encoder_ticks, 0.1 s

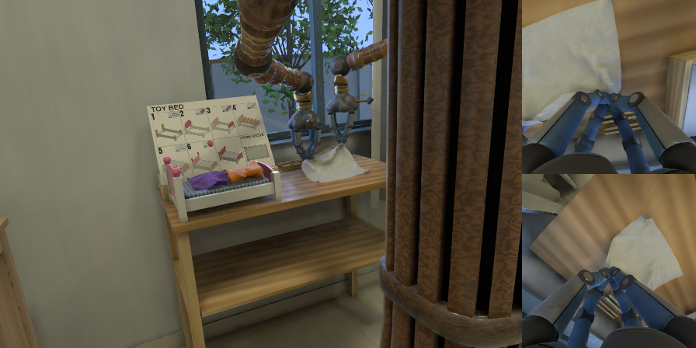R joints 44 86 -105 82 88 -74 -58, 772 -316 880, 0 0 -100, -11 99 0, 1, tips 0 -7 180, 10 1 183, 0 13 182, -12 -1 179. L joints -7 75 -90 45 79 -79 -7, 785 -152 832, 0 0 -100, -50 87 0, 4, tips 0 10 179, 10 2 178, 0 -13 179, -13 -2 180. Torso joints 343. Base. Camera -446 514 1144, 90 -34 -26, -37 -92 -8
2553,3028,851,2976,3048,1202,1386,1,0,-7,180,10,1,183,0,13,182,-12,-1,179,1971,2899,1022,2565,2944,1148,1972,4,0,10,179,10,2,178,0,-13,179,-13,-2,180,343,0,0,2048

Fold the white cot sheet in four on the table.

2553,3028,851,2976,3047,1202,1387,0,0,16,164,-29,0,158,0,-24,156,18,0,158,1995,2908,1018,2607,2948,1136,1989,0,0,-9,166,-17,0,159,0,16,159,19,0,158,344,0,0,2048
